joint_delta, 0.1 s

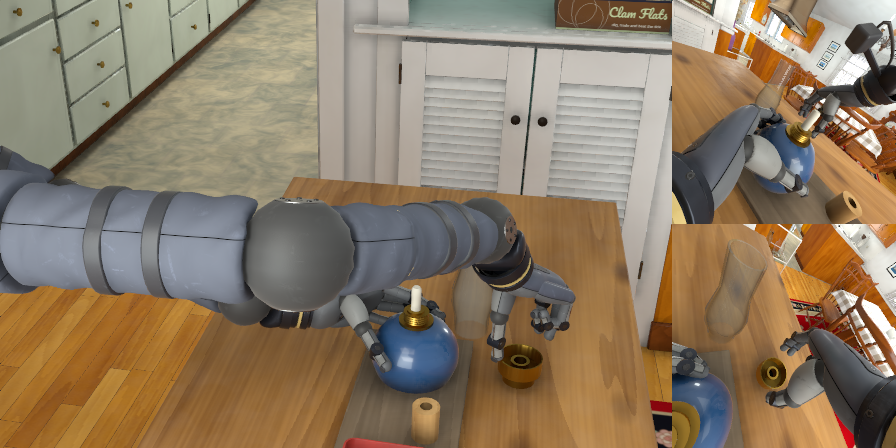R joints 96 56 -117 72 -98 36 -152, 665 -426 62, 0 0 -100, 100 -5 0, 70, tips 15 4 125, 24 90 126, 7 89 125, -10 40 66, -21 39 59. L joints 50 -15 -82 57 -31 -33 155, 567 -330 58, 23 -91 -34, -97 -20 -13, 96, tips 16 16 122, 22 -95 126, 5 -102 125, -12 -100 121, -27 -92 108. Torso joints 684. Base. Camera -109 -1003 719, 56 69 -46, 77 -63 0

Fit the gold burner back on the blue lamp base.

R490497500494498491502491t500507500i500493500m500492500r500500499l500500500 L499498501495494502504489t497464506i498526500m501515500r500507501l502502501 B500500500
